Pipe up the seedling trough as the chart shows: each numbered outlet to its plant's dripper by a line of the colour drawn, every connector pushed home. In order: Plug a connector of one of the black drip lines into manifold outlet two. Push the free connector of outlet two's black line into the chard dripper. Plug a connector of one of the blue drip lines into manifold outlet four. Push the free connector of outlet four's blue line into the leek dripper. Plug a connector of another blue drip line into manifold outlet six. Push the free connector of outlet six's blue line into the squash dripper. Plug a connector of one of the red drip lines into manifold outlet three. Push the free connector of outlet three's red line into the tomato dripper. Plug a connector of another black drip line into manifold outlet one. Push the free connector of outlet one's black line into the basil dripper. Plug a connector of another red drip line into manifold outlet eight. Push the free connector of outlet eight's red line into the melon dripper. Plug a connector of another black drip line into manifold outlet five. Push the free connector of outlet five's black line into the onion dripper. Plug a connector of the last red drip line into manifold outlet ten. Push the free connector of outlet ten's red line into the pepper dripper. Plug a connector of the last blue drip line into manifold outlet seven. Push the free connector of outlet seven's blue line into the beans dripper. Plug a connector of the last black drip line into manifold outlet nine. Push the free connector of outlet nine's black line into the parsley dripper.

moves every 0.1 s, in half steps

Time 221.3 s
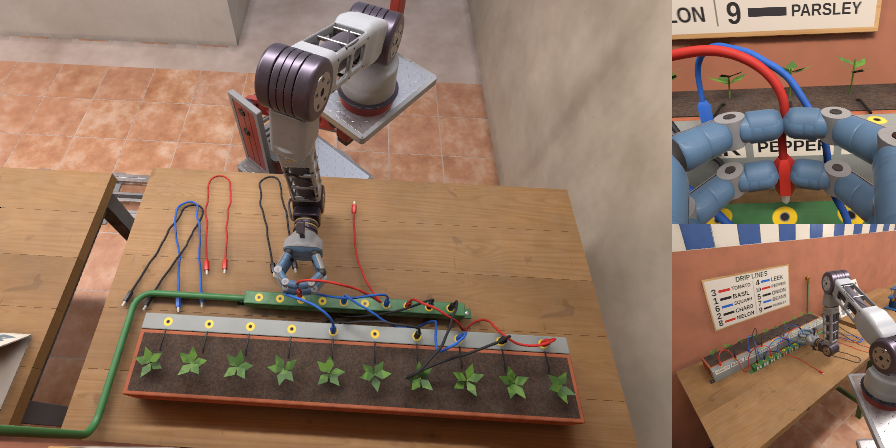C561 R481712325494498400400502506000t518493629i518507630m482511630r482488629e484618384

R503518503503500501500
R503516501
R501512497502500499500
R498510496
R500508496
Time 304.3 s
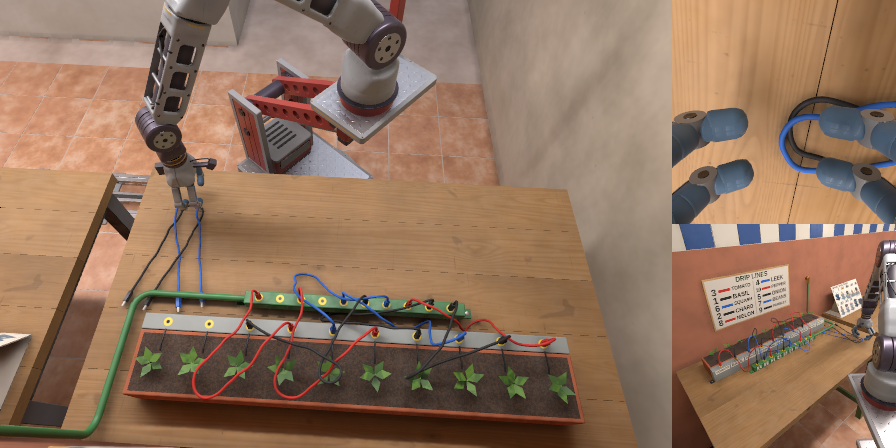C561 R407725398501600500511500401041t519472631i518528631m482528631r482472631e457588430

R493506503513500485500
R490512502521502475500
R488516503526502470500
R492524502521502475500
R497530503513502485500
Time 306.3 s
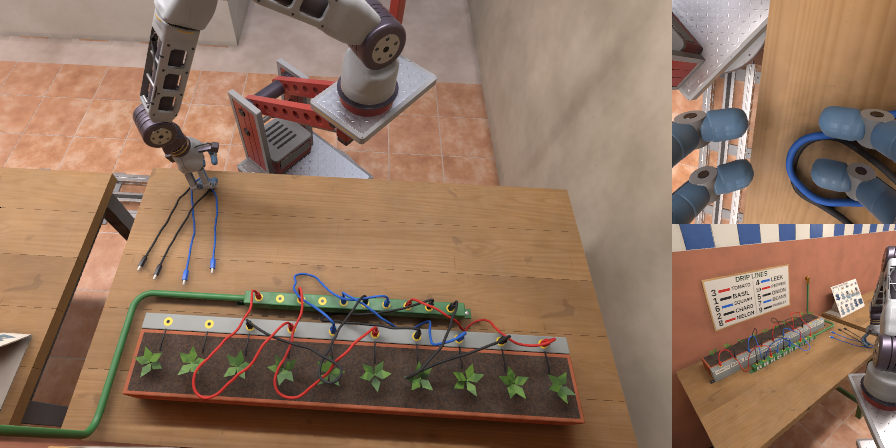C561 R413730418521596518513515402041t519472631i518528631m482525630r482472631e449593434

R513466413496470500500m500503501
R513472404492456502500
R515476407489448501500
R513480413489444501500
R512482415489442501500
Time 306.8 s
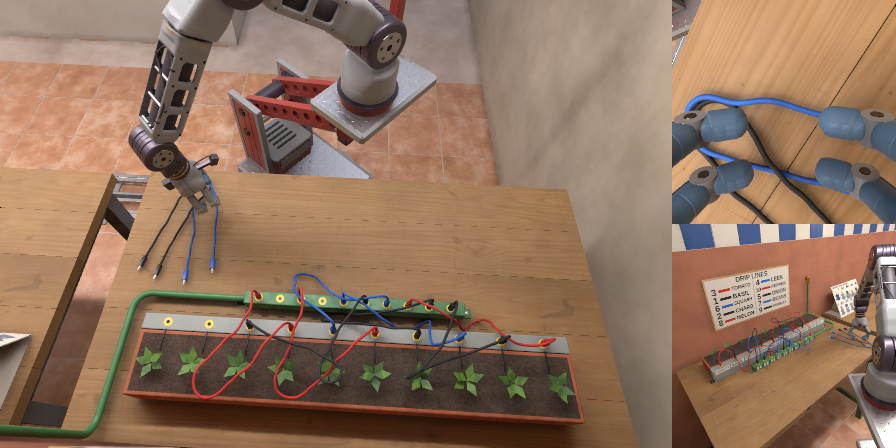C561 R416723395513598518552509415041t519472631i518528631m482528631r482472631e458591424

R510486416487440501500
R511488418487438500500
R509490419487438500500
R508492422487438501500
R507494424486436502500
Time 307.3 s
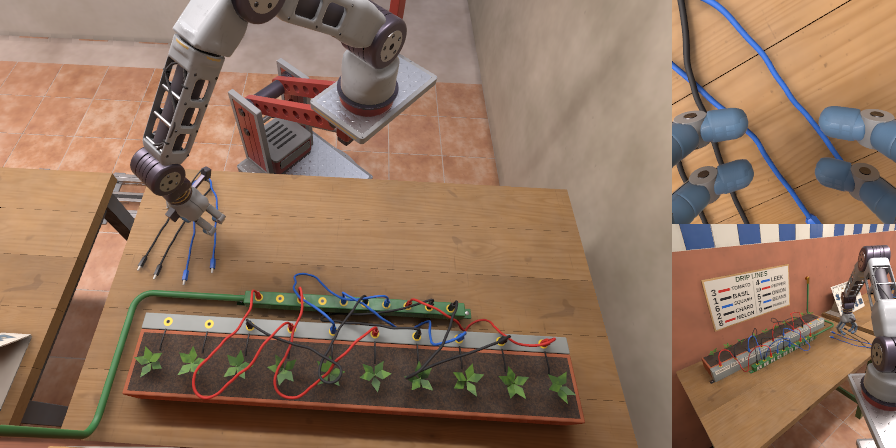C561 R418721374504599512589502454041t519472631i518528631m482528631r482472631e464592415

R505498425486436502500
R503502430485434500500
R502508437487436500500
R500512456489446501500
R498516472492460502500
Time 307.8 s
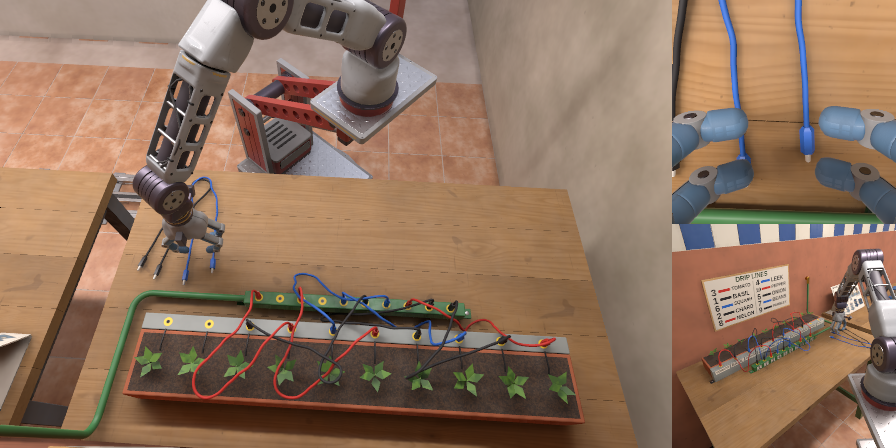C561 R418722359500600502600500505041t519472631i518528631m482528631r482472631e466596410

R498510490494478501500
hold
hold
hold
R509508500t500502500i500498500m500498500r500502500
R517520499498504501500t500506500i500495500m500495500r500505500
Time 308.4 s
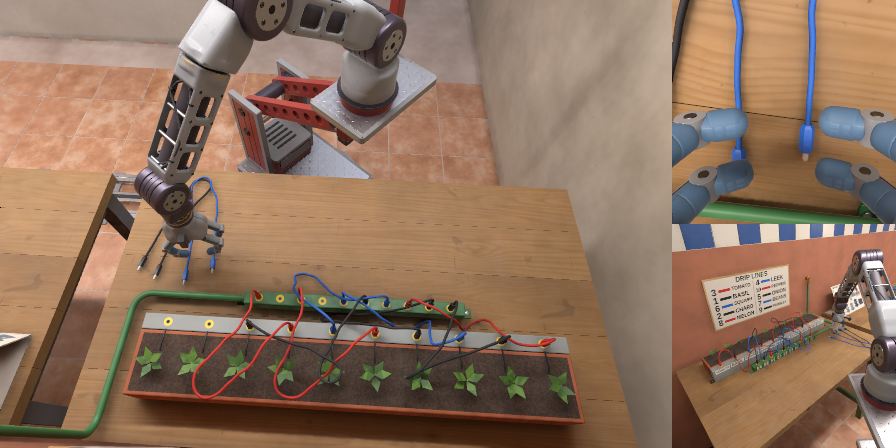C561 R418724358500600500599500511040t519472631i518528631m482527631r482472631e466596409

R525536497498506501500t500509500i500491500m500495500r500509500
R526546499497508499500t500504500i500495500m500495500r500505500
R520546500i500495500m500495500r500505500
R507538501t499500500i500496500m500495500r500504500
R502530499t500502500
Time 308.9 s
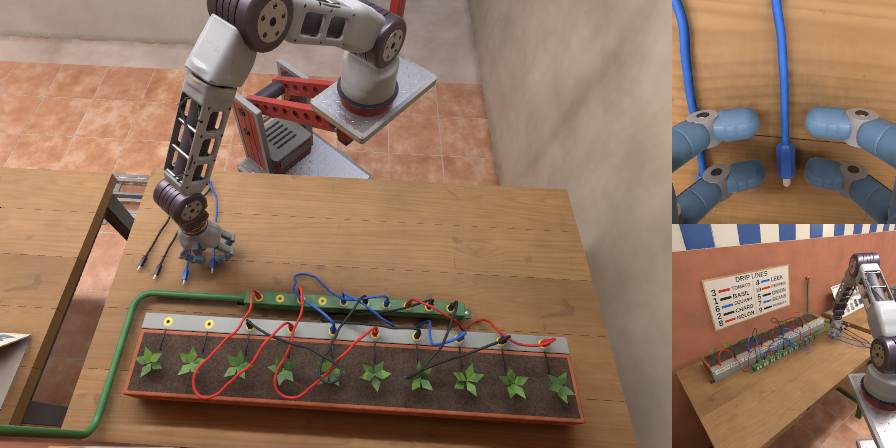C561 R423734357500600499600500507025t518479631i518520631m482520631r482481631e466600406

R500524500t500503500
R499516498t500501499i500497499m500496499r500503499
R500512500t500506497i500489495m500489495r500511495
Rt500501500i500500501m500501500r500499500
Rt500502500i500497499m500498499r500502499
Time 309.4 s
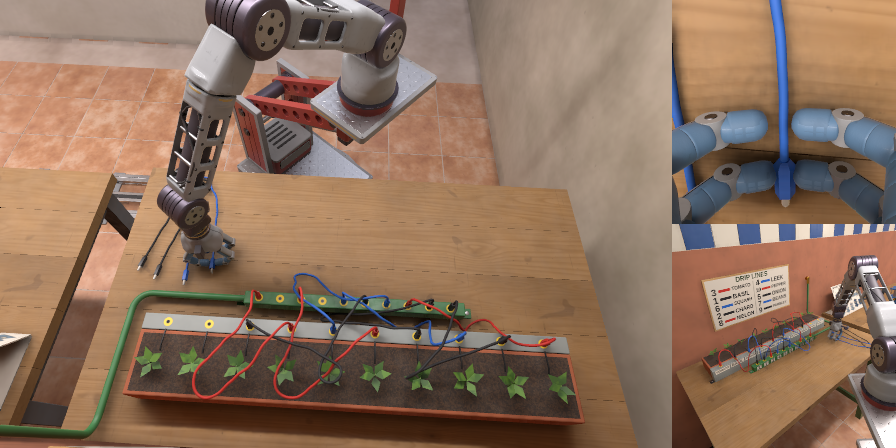C561 R423737357500600499600500507012t518484628i518512628m482513629r482487629e465602405

Rt500504499i500495498m500493497r500507497
R500504500t500511495i500484491m500482490r500518490
Rt500517490i500477483m500475482r500526482
Rt500515491i500479485m500473481r500527481
R500500500t500513492i500481487m500474483r500526483
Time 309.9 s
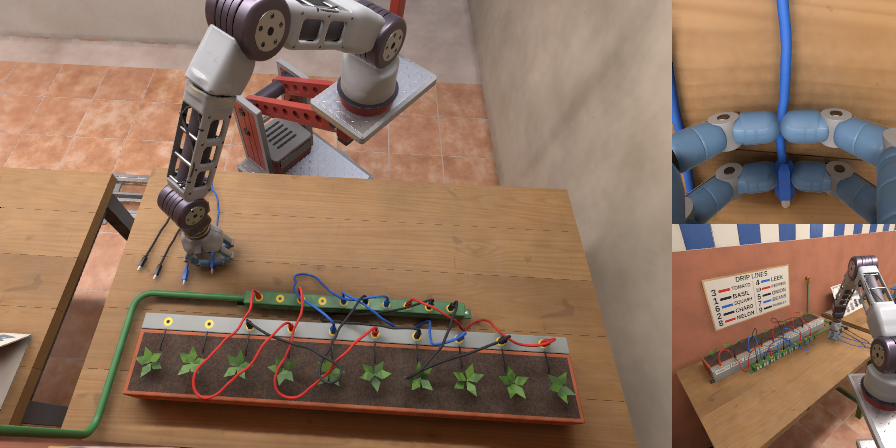C561 R423738357500600499600500507000t518491626i518506625m482511627r482488628e465603405

R500494500t500510495i500483491m500477487r500523487
R501488502
R501476502t500512493i500482488m500477485r500525485
R500468500t500513492i500481487m500475484r500526483
R500466500t500514491i500480485m500474482r500527482
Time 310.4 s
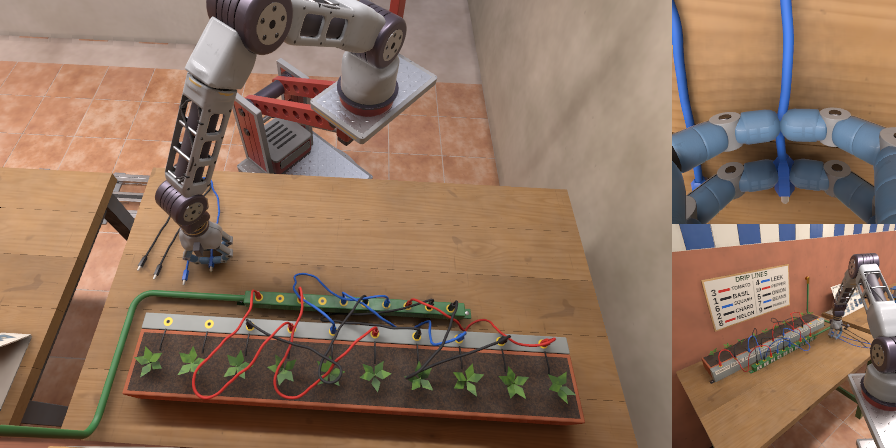C561 R424733357500600498600500507000t518491628i518506628m482511630r482489630e466600406

R500468500t500515491i500479485m500473481r500528481
R500480500t500515490i500478483m500473479r500529479
Rt500516489i500477482m500472478r500530478
R500500500i500475481m500471477r500530477
Rt500516488m500470477
R500496500i500475480m500470476r500531476
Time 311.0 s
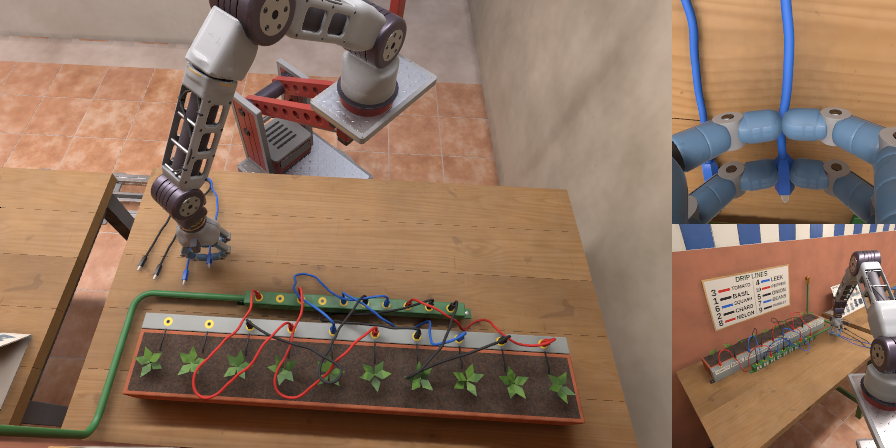C561 R423729357500600499600500507000t518492629i518506629m482510631r482489631e467597408

R502478504i500475480
R505452506
R510410513
R515374518500504500500
R522350523500514500500
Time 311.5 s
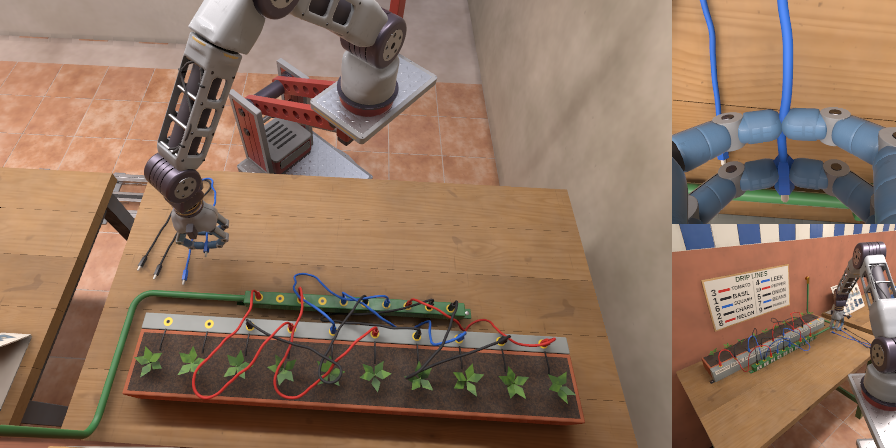C561 R425712360500600498600500506000t518492629i518506629m482510631r482489631e473586414

R524344524500524500500
R527342525501538497500
R527346525501548497500
R527350525501556497500t501517488
R528350527501560497500
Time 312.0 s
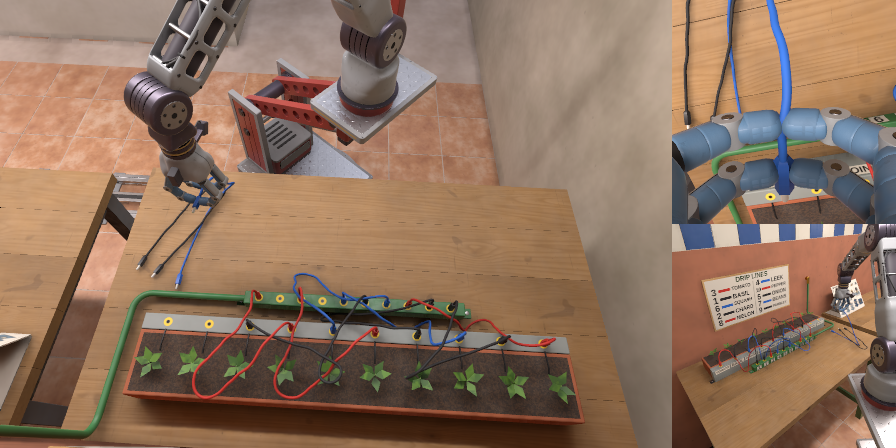C561 R432673366499600498596500472000t518492629i518506629m482510631r482489631e488567431

R528350527501564497500i500474479
R528352527501564497500t500517487
R525354526501564497500
R526354528501564497500
R526354528501564497500
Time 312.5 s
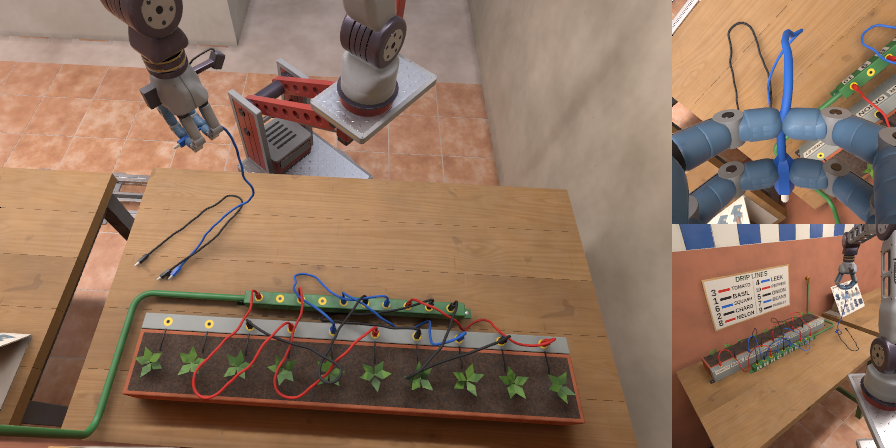C561 R438635373500600498566499425000t519493629i518507629m482510631r482489631e500558446

R527354530501564497500
R527356530501566497500
R531362530501566497500
R535392528501562497500
R538432525501554497500
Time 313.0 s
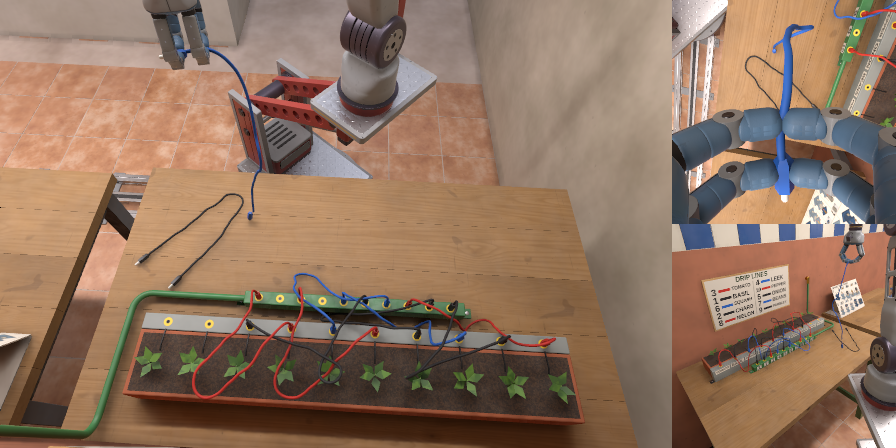C561 R446601380499600498515498401000t519493629i518507629m482510631r482489631e507555453

R537492514501538497500
R538548502501524497500
R541604492501514497500
R542638485500510500500
R540656477500506500500
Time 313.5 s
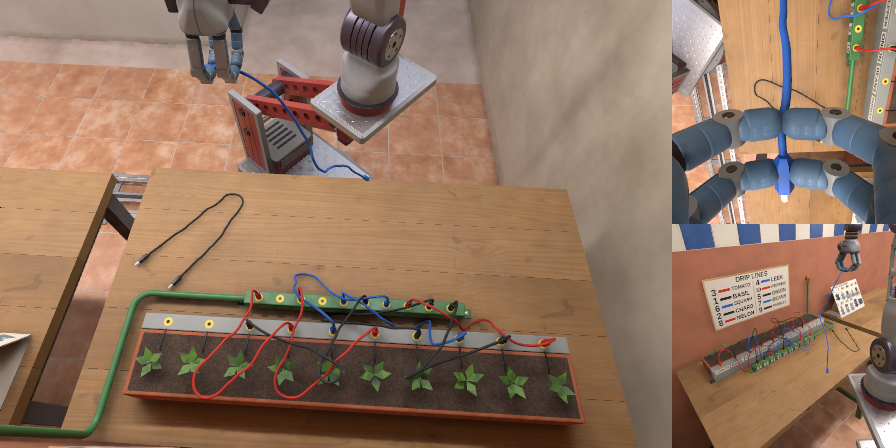C561 R456615380500600499493499400000t519493629i518507629m482510631r482489631e513553458

R540656473500504500500
R540654468499504498500
R543652465499504498500
R546650457500508500500
R551644448496516502500
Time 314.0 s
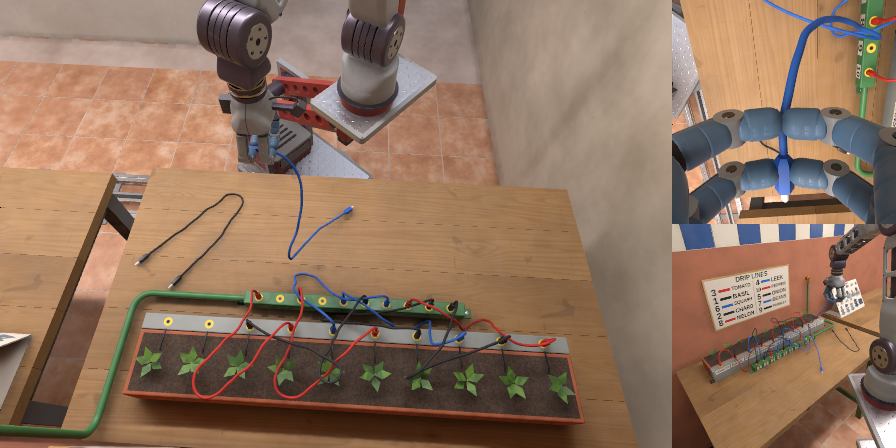C561 R467655372501600499488499401000t519493629i518507629m482510631r482489631e510555449

R553630438485530507500m500469475
R555614433472544511500
R550586435456552509500r500532475
R541564440444556508500
R535548442435556501500
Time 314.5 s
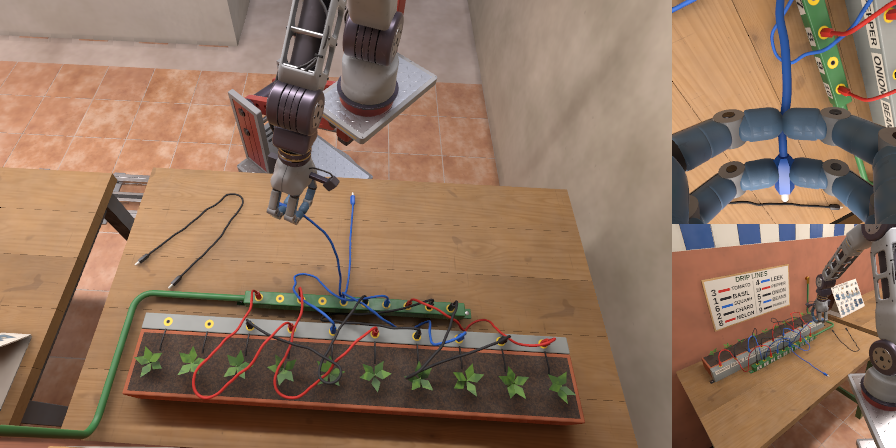C561 R479681355489596475454473415000t519493629i518506629m482510631r482489631e511558438

R540544438427554489500
R530532445428548482500
R521522455442536478500
R523516463452526476500
R523516468456520476500
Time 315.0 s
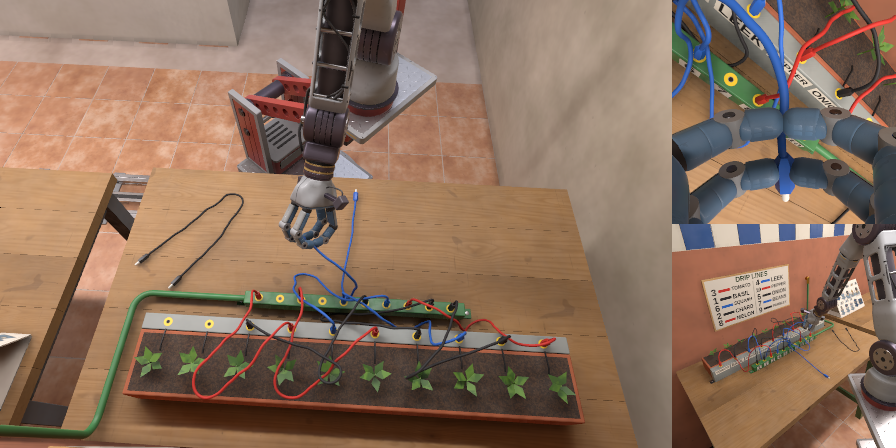C561 R487689342484574434424448461000t519493629i518507630m482510631r482489631e511561430

R521522464449522471500i500473478
R521528455439522458500i500472476
R523536450430520448500
R520544451428516443500
R515552456430510444500
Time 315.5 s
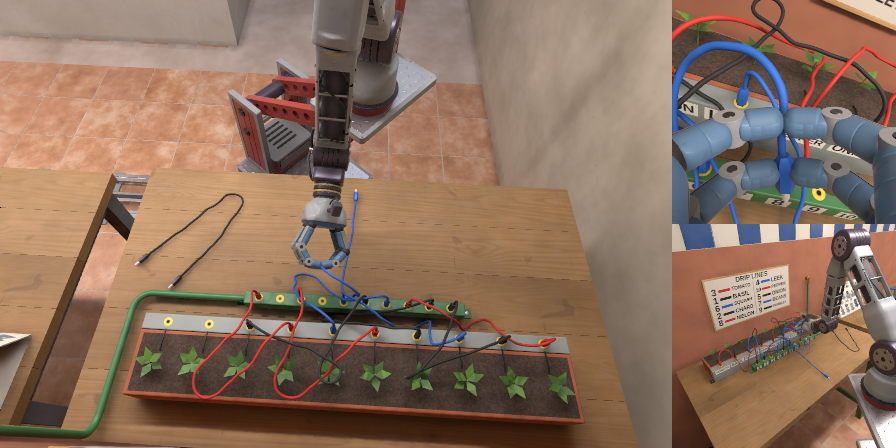C561 R493696330490536407404471499000t519493629i518507630m482510631r482489631e504579405

R508562464436504452500
R505570472443500462500
R499566483461500478500
R496552491481500491500
R496528495
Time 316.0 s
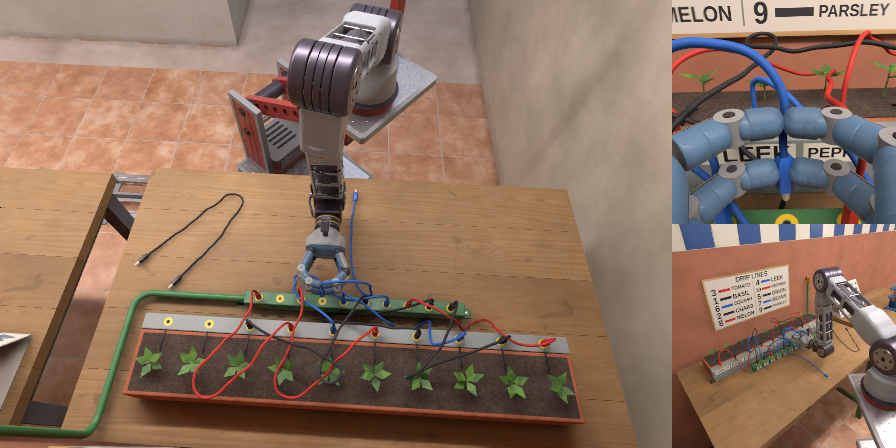C561 R494709324494500400400500506000t519493629i518507631m482510632r482489631e496614381

hold
Rt499517486
hold
hold
hold
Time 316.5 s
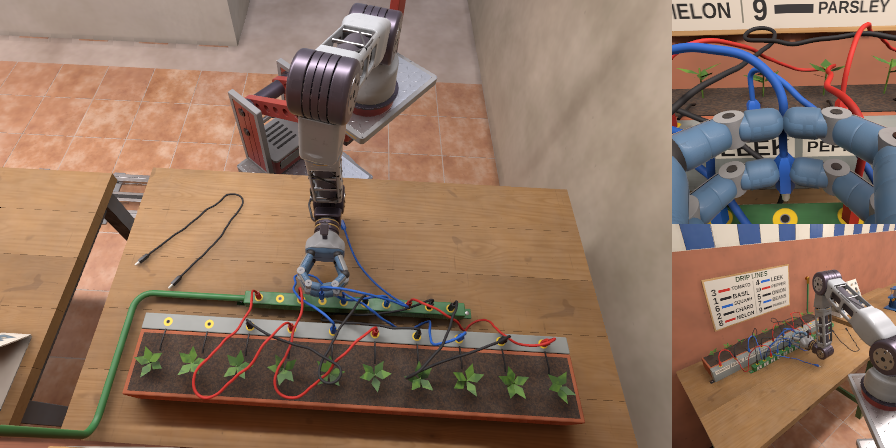C561 R494711324494500400400500506000t518493630i518507631m482511632r482489631e496616380

hold
R500514504
R502526508502500499500
R502526504
R502514499
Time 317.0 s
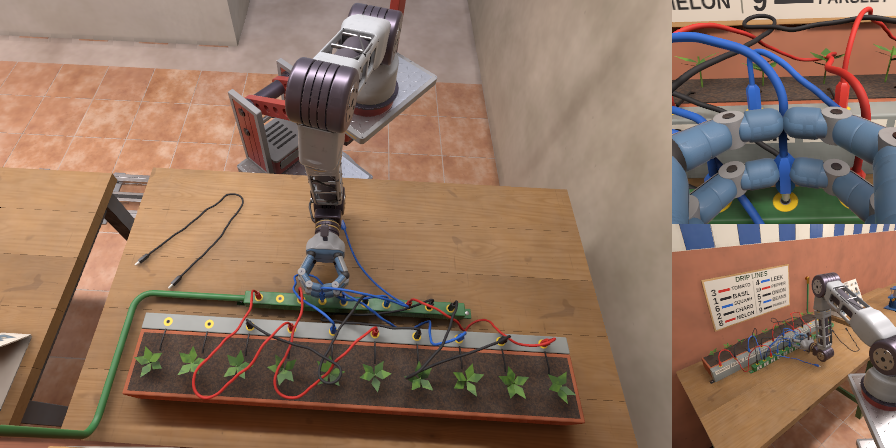C561 R494715325494500400400500506000t518493630i518507631m482511632r482489631e496619379

R500508496
R498508496
R499510498
R500512500
R500516500
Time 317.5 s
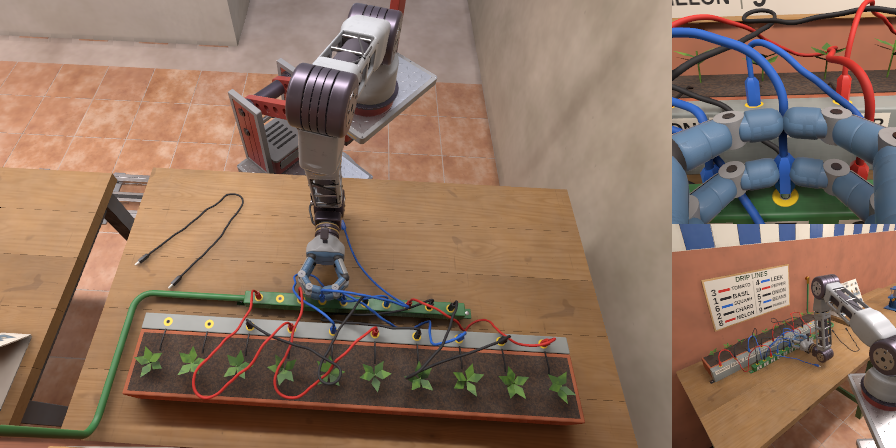C561 R494717324494500400400501506000t518493630i518507631m482511632r482489631e495622378

R501522502
R501524502
R499526503
R499520503
hold
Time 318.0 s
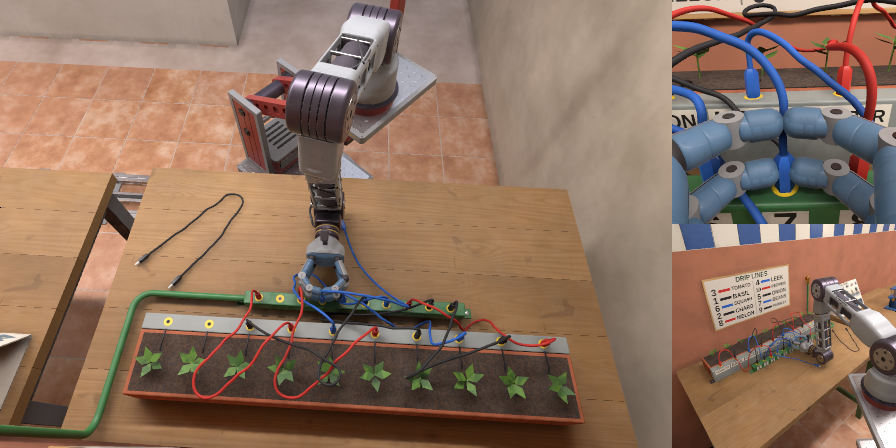C561 R494719324494499400400501506000t518493630i518507631m482510632r482489631e495624377

R501512502
R501504502
R500502500
R500500500
hold
R500500500
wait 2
Rt500516488i500475479m500471477r500530477
Rt500507494i500487489m500483487r500518488
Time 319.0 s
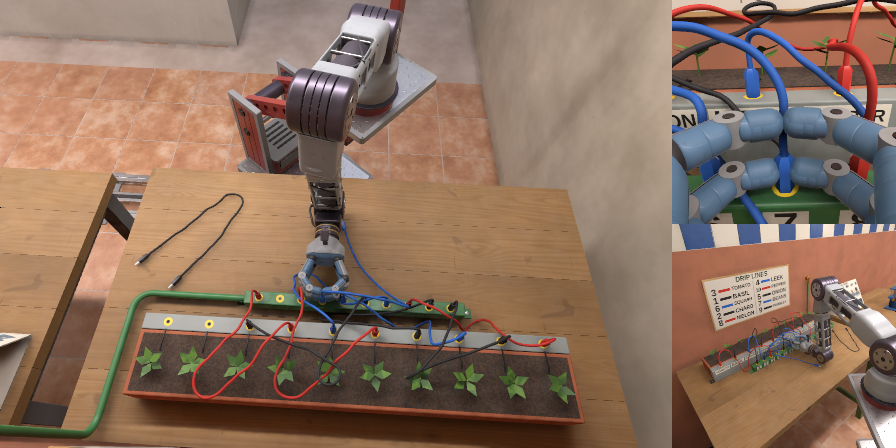C561 R494719324494501400400501506000t518493630i518507631m482511632r482489631e495624377

Rt500496499i500502498m500499496r500502497
Rt500492501i500508500m500505499r500496499
Rt500492501i500509500m500505499r500495499
Rm500505500r500495500
Ri500503500m500502500r500495500
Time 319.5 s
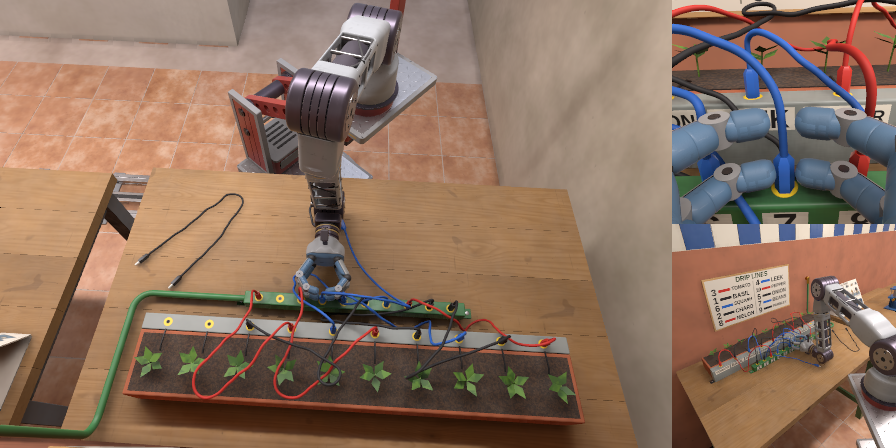C561 R494719324494500400400501506015t518484630i518515630m482515630r482486630e495624377

Rt500500501r500496501
R500502504r500496501
R501502511
R501500522t500497499i500503500m500503500r500494501
R502496532t500496499i500504500m500504500r500494500
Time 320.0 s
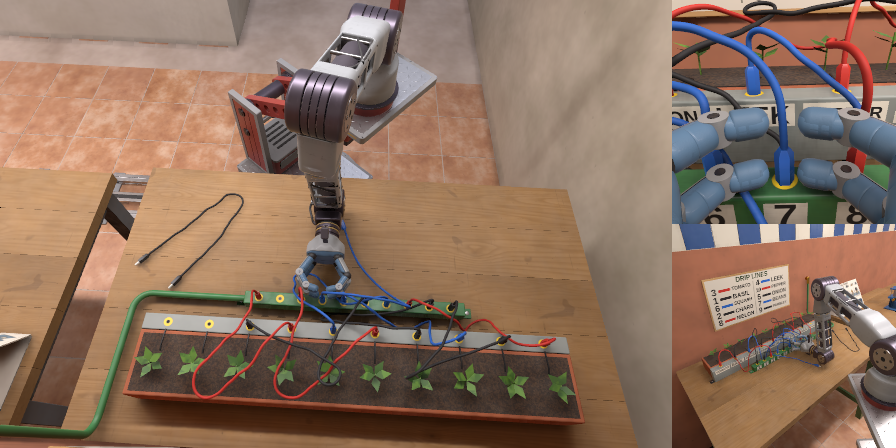C561 R494719326494501400400501506017t518484631i518517630m482516630r482481630e495624377

R502488534507500501500r500497500
R504476529522500505500t500495500i500505500m500505500r500497500
R505460526535500510500t500493500i500507500m500507500r500495500
R509448529548500513500t500492500i500508500m500508500r500494500
R513442534556498516500r500496500
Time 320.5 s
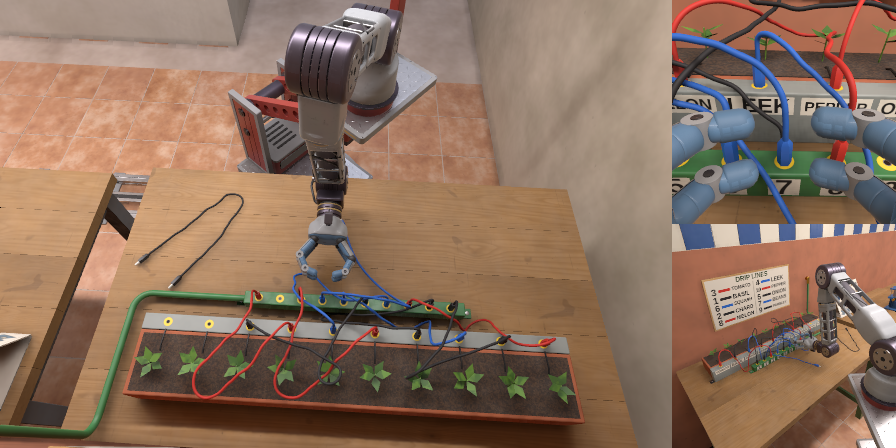C561 R495712334493522403400493506035t518474630i518525630m482525630r482474631e497604386

R517442543561496518500
R521448550563494517500
R525462563566494514500
R527480573569494512500
R528500580571492507500
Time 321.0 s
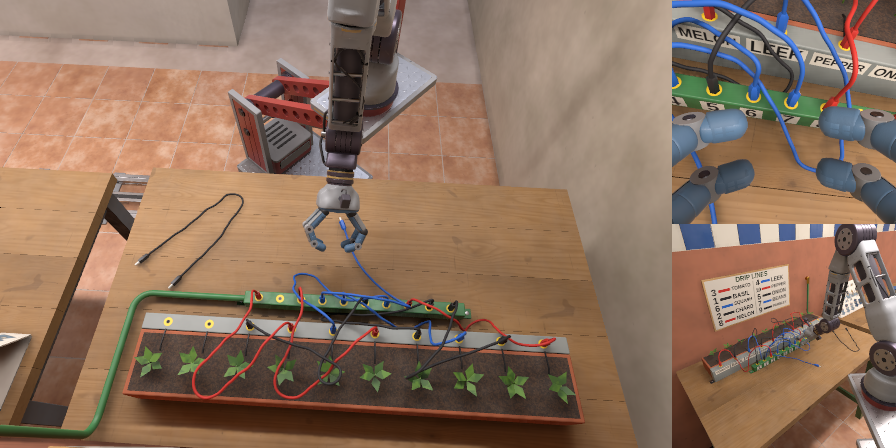C561 R501703348491568428402480493041t518472630i518528630m482528630r482472631e512568418

R527516582573492502500
R524532581572494498500
R524544577571494496500
R520552563567494492500
R514554551560496492500
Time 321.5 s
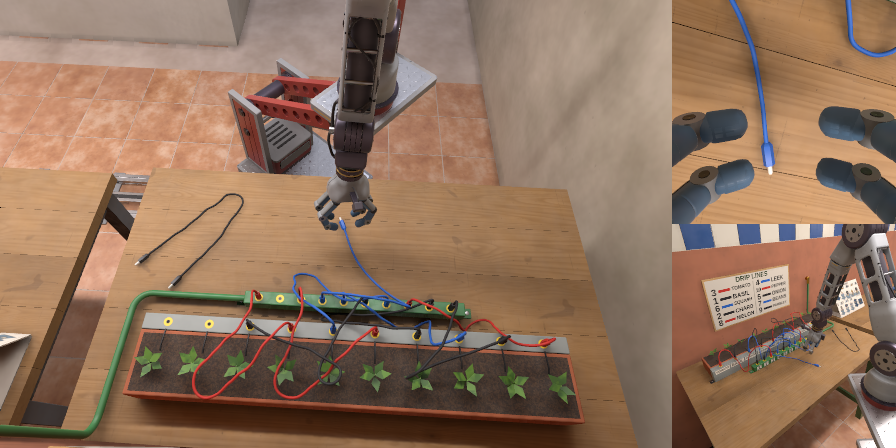C561 R507711370496598478403491477041t518472630i518528630m482528630r482472631e516564424

R511550533543498493500
R506540517527498496500
R501524506
hold
R500502500
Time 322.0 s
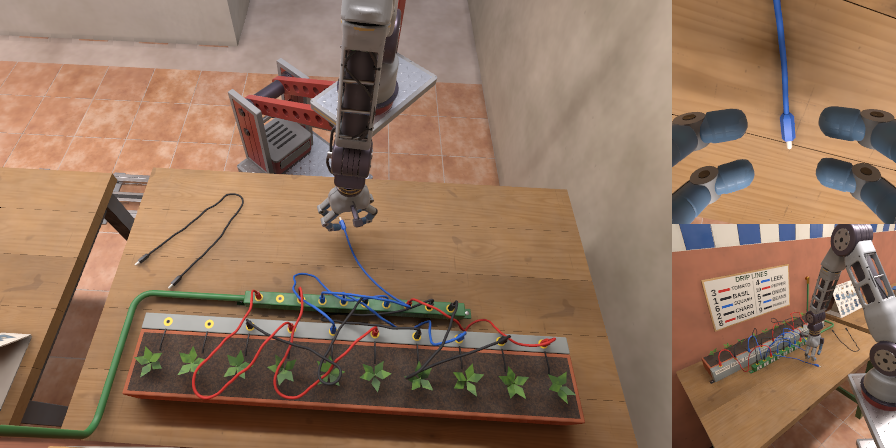C561 R509720375500600500403500475041t518472630i518528630m482528630r482472631e515570414

hold
Rt500503500r500501500
R497510499502498499500t500506500i500496500m500496500r500504500
R497524499502496499500t500506500i500493500m500493500r500508500
R497544497502494499500i500490500m500490500r500505500
R499558498502492499500i500495500m500495500r500505500
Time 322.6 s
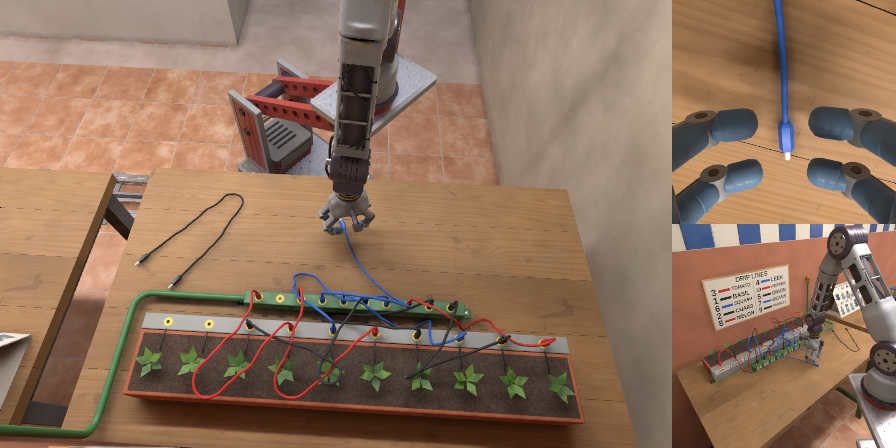C561 R508726375500600501404500472027t518478630i518521630m482521630r482478631e514573410

R498560496i500495500m500495500r500504500
R500552500500496500500t500502500r500504500
R498538501t500503500
R500528500t500502500r500501500
R500518500t500504498i500492496m500492496r500508496
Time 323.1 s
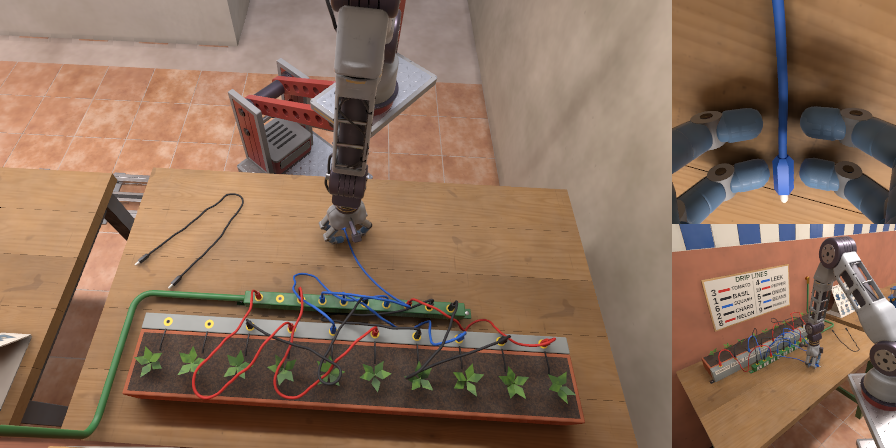C561 R508737375500600502405501469021t518481630i518517630m482517630r482483630e513582400

R500512500t500501500i500500501m500500501r500501500
R500508500t500501500i500499500m500499500r500502500
Rt500504500i500496499m500495499r500505499
Rt500510496i500487493m500487493r500514493
Rt500515492i500478486m500478485r500522485
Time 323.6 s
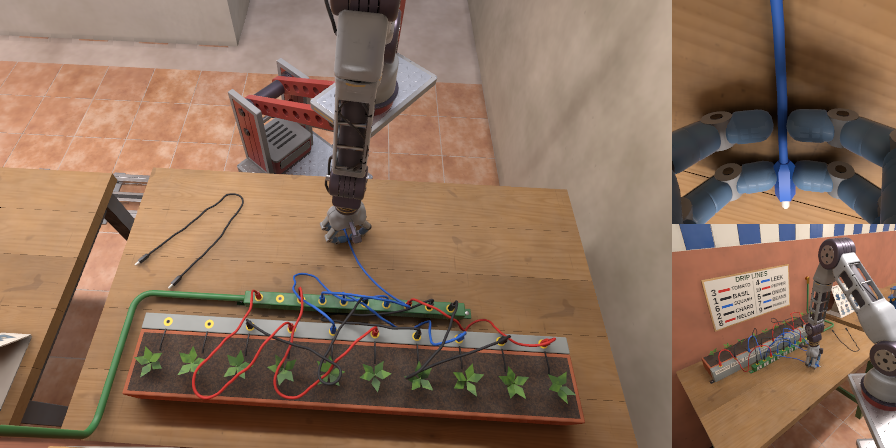C561 R508737375500600501405501469002t518489627i518507626m482512628r482488628e512583399

Rt500517491i500477484m500474482r500526482
Ri500480487m500474483r500527483
R500498500i500480487
R500490500t500512493i500481488m500475486r500526485
R500480500t500511494i500483490m500477488r500524487
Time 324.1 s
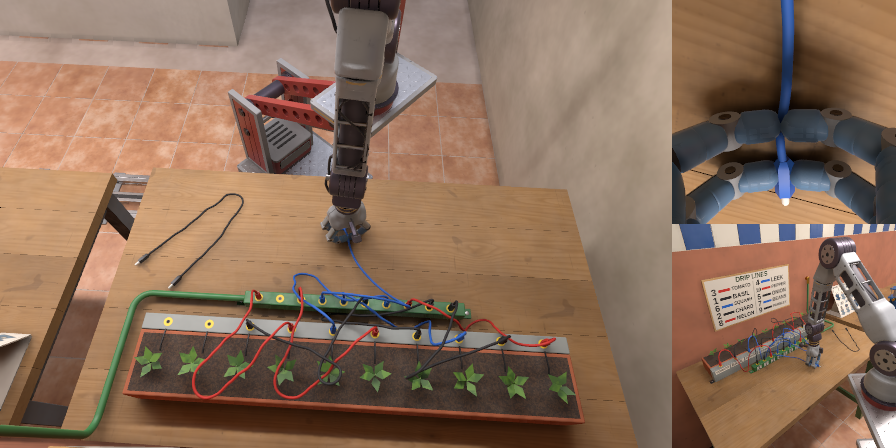C561 R508736375500600502405501469000t518491628i518506627m482511629r482489629e513582400

R500472500m500477486
R500468500t500512493i500481488m500476484r500525484
R500466500t500513491i500480486m500475482r500526482
R501476502t500514491i500479486m500474482r500527482
R500488500t500515490i500478484m500474481r500528481
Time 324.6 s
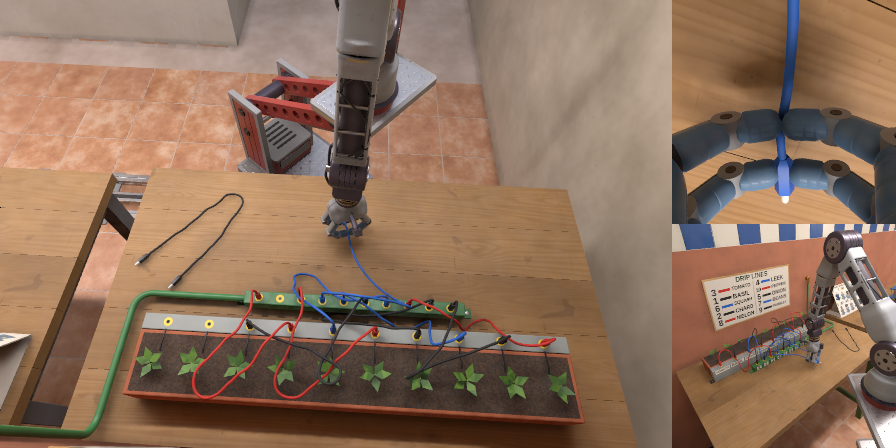C561 R508729375500600501405501469000t518492629i518507628m482510630r482489631e513577406

Rm500473480r500528480
Rt500516489i500476482m500472479r500529478
Rt500516488i500475481m500471478r500530477
R499486498496500502500m500470477
R499466494492500502500t500517487i500474479m500470476r500531476
R495430485484500503500
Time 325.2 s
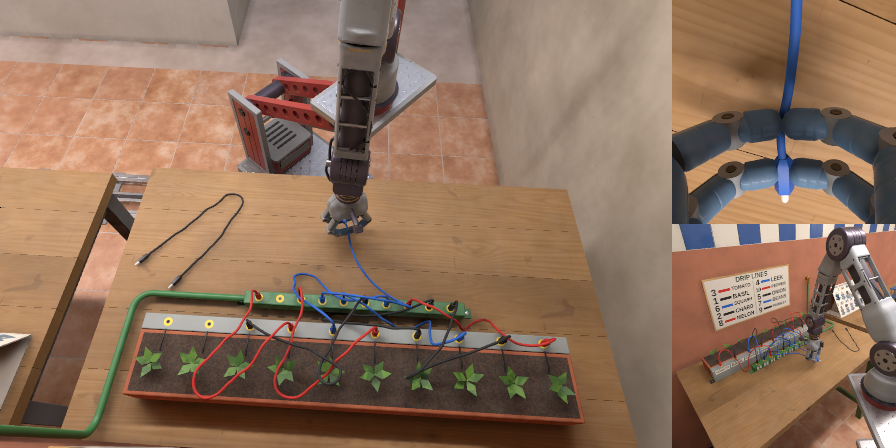C561 R508725374499600498405499469000t518492629i518507629m482510631r482489631e514574409

R490398474476502505500
R482376464467504504500
R474374457459506508500
R464378450456506509500
R461382448452508511500
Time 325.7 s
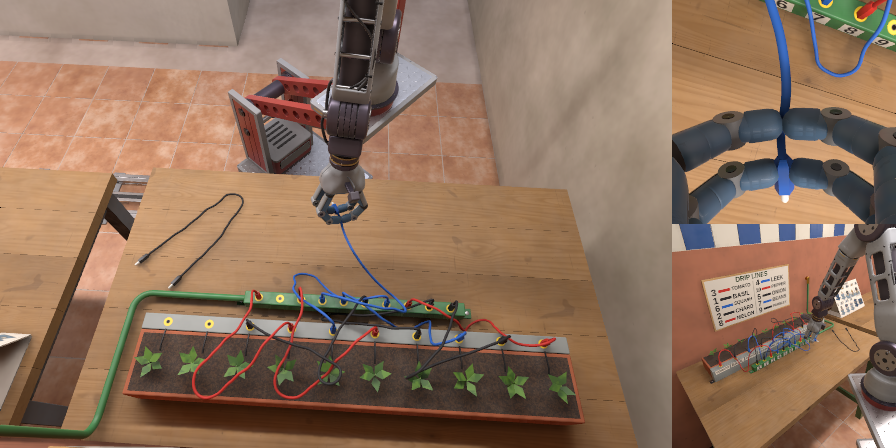C561 R501694362492594466404483476000t518493629i518507629m482510631r482489631e517558436

R452388443451508509500
R446394439450510510500
R435400435449510508500
R432406432449510508500
R423414428451510507500
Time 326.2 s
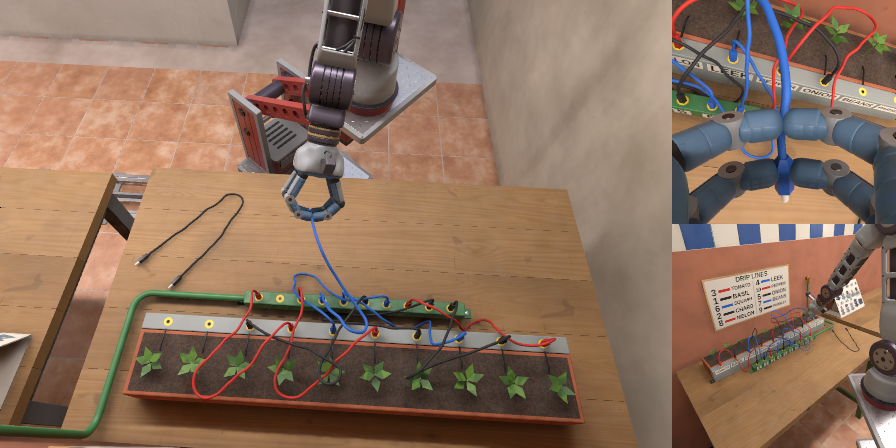C561 R486667345481570431405470495000t518493629i518507629m482510631r482489631e518554451

R417422424450508505500
R411434422449506504500
R407446417448504502500
R399464414448502497500
R395484414448498493500
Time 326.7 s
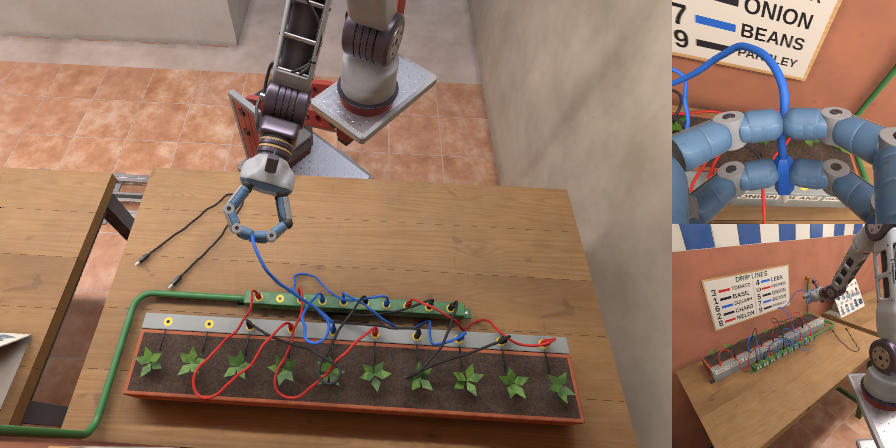C561 R462652324478534408405471512000t518493629i518507629m482510631r482489631e508558440

R392512418449494490500
R394542421450490488500
R402580435458486484500
R416610451465486481500m500469475
R436632470474488481500
